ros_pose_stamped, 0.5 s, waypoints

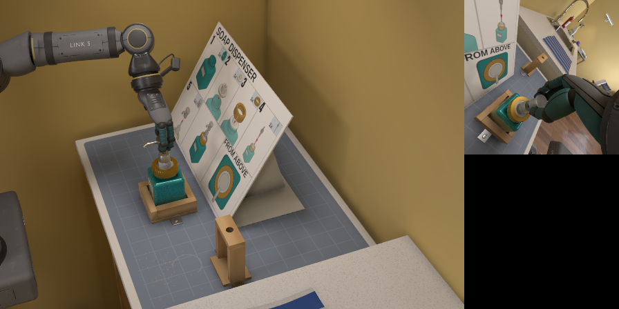R 490 -5 171, -6 2 -100, 4 -100 -2, 16, tips 14 25 104, 21 54 105, 5 52 105. Base. Camera 230 -1149 1069, 27 73 -63, 94 -35 -1
pose: {position: {x: 0.4897, y: -0.0045, z: 0.1710}, orientation: {x: -0.999, y: -0.020, z: 0.029, w: 0.008}}
gripper: {position: 0.0156}
thumb: {thumb_x: 0.0142, thumb_y: 0.0247, thumb_z: 0.1041}
index: {index_x: 0.0209, index_y: 0.0539, index_z: 0.1054}
middle: {middle_x: 0.0047, middle_y: 0.0520, middle_z: 0.1049}
base: {forward: 0.0000, left: 0.0000, turn_left: 0.000}

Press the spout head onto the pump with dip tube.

pose: {position: {x: 0.4903, y: -0.0040, z: 0.1685}, orientation: {x: -0.999, y: -0.020, z: 0.030, w: 0.009}}
gripper: {position: 0.0223}
thumb: {thumb_x: 0.0134, thumb_y: 0.0217, thumb_z: 0.1040}
index: {index_x: 0.0210, index_y: 0.0569, index_z: 0.1053}
middle: {middle_x: 0.0047, middle_y: 0.0567, middle_z: 0.1050}
base: {forward: 0.0001, left: 0.0001, turn_left: 0.000}
